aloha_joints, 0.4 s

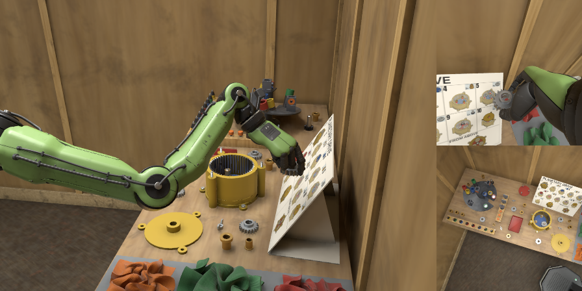R joints 42 53 77 -104 85, 500 -655 271, 29 -18 -94, -35 -93 7, 30, tips 16 16 124, 15 77 125, 6 45 62, -10 43 56. Torso joints 670. Base. Camera -392 -939 782, 79 43 -44, 47 -88 -2
[0.739, 0.924, 1.337, -1.814, 1.476, 0.32, 0.016, 0.016, 0.124, 0.015, 0.077, 0.125, 0.006, 0.045, 0.062, -0.010, 0.043, 0.056, 0.670, 0.000, 0.000, 0.000]

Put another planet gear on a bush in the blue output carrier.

[0.751, 0.771, 1.328, -1.697, 1.358, 0.16, 0.018, 0.041, 0.119, 0.018, 0.052, 0.119, 0.006, 0.045, 0.062, -0.010, 0.043, 0.056, 0.671, 0.000, 0.000, 0.000]
